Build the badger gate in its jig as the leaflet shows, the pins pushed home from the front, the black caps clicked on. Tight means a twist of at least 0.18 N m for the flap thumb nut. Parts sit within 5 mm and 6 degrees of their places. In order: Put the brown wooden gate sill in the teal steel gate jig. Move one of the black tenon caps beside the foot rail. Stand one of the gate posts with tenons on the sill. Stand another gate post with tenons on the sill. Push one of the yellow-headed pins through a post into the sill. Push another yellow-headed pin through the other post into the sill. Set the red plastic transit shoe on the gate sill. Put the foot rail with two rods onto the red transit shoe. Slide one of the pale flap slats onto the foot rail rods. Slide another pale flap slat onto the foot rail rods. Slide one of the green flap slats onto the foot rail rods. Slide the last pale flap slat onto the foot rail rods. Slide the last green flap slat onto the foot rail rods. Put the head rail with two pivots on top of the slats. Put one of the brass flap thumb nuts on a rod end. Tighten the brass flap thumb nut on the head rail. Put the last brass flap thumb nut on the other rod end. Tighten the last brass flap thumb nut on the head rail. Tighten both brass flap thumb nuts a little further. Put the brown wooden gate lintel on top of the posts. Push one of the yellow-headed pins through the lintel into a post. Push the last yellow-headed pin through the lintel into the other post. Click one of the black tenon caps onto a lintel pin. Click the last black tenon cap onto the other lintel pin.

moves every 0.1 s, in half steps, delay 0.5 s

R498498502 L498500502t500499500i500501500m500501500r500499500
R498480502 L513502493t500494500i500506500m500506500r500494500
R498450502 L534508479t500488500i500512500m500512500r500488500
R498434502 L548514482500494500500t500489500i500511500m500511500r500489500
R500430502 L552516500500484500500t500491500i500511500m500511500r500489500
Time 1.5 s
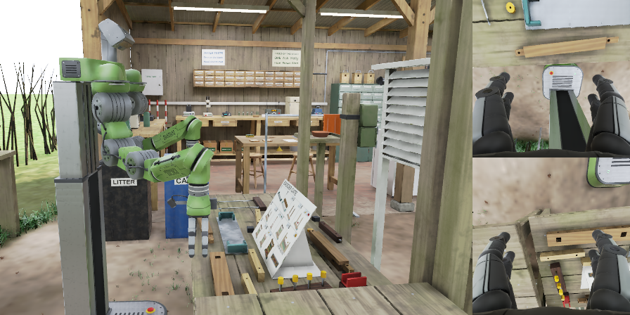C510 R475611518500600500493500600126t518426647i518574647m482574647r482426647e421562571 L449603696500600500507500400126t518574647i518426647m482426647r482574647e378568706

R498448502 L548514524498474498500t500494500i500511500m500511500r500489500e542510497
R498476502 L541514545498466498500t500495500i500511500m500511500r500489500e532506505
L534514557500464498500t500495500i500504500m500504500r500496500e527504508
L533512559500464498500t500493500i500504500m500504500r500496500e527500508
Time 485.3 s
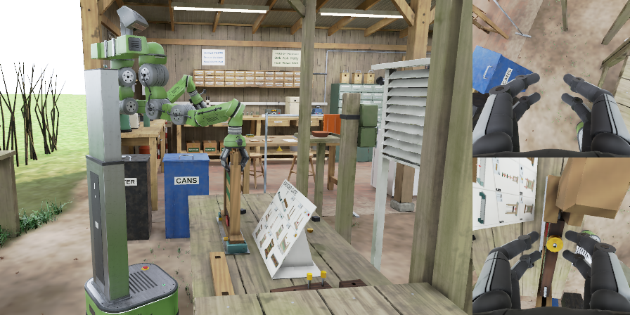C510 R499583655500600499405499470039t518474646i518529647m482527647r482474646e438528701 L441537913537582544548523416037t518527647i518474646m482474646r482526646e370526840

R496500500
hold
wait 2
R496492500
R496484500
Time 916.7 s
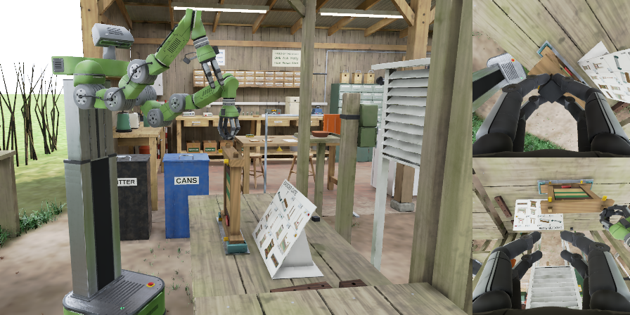C510 R481493633536593507485498599031t518476647i518523647m482524646r482476647e402481654 L492554702501600501577500436003t519510645i518490645m482490645r482512645e429516741

Li502545462m502545463r503454464
L497502503500498500500i502545462m502545463r503454464
L497508503500494500500i503545462m503545462r503454464
L497514503500494500500i503545462m503545462r503454463
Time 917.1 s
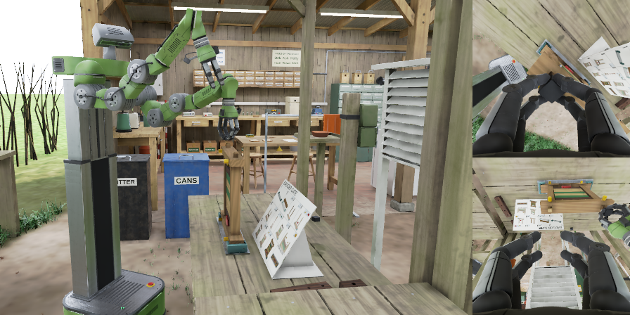C510 R482493633536593507485498599031t518476647i518523647m482524646r482476647e402480654 L491554702500600501575500434003t519510645i518490645m482490645r482512645e428515740

L498516504499496499500i503545462m503545462r503454463
L498516504i503545462m503545462r503454463
L497512503500498500500i503545462m503545462r503454463
L497506503i503545462m503545462r503454463
L497504503i503545462m503545462r503454463
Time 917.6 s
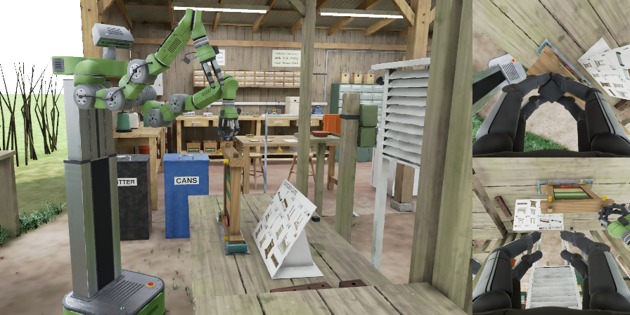C510 R481493633536593507485498599031t518476647i518523647m482524646r482476647e402480654 L491556702500600501577501436003t519510645i518490645m482490645r482512645e428516740

Li503545462m503545462r503454463
Li503545462m503545462r503454463
Li503545462m503545462r503454463
L497502503i503545462m503545462r503454463
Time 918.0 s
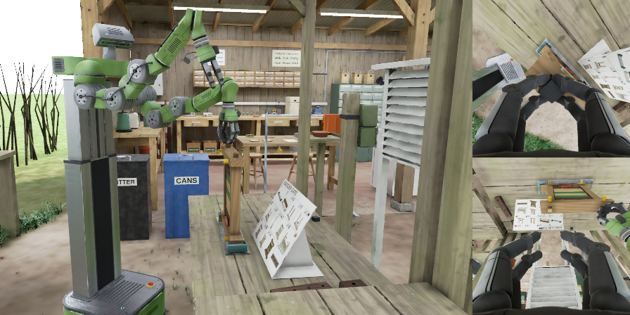C510 R481492633536593507485498599031t518476647i518523647m482524646r482476647e402480654 L491559702500600500578500437003t519510645i518490645m482490645r482512645e428520741

L497508503i503545462m503545462r503454463
L496514501i503545462m503545462r503454463
L496516501i503545462m503545462r503454463
L497516503i503545462m503545462r503454463
L497520503i503545462m503545462r503454463
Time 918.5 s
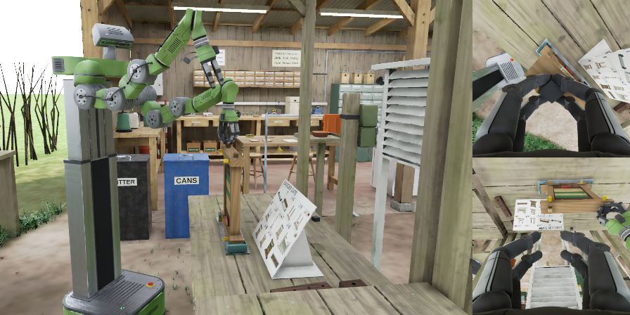C510 R482493633536593507485498599031t518476647i518523647m482524646r482476647e402480654 L491559702500600500578500437003t519510645i518490645m482490645r482512645e428520741

L497526503i503545462m503545462r503454463
L497528503i503545462m503545462r503454463
L500530503t499468478i500545463m500544464r500455465
hold
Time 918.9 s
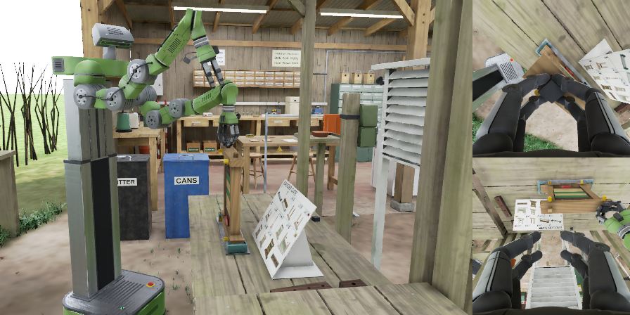C510 R482493633536593507485498599031t518476647i518523647m482524646r482476647e402480654 L491562702500600500578500437003t519510645i518490645m482490645r482512645e428522741

hold
hold
hold
hold
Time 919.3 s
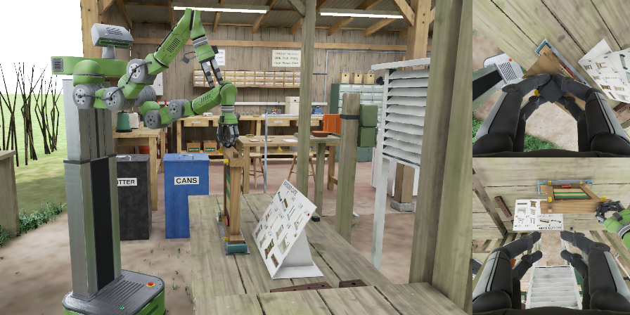C510 R481492633536593507485498599031t518476647i518523647m482524646r482476647e403481654 L491562702501600500578499437003t519510645i518491645m482491645r482513645e428524741

L497526503
L497522503
L499514501
L499508501
L497500503
L497494503
L497488503
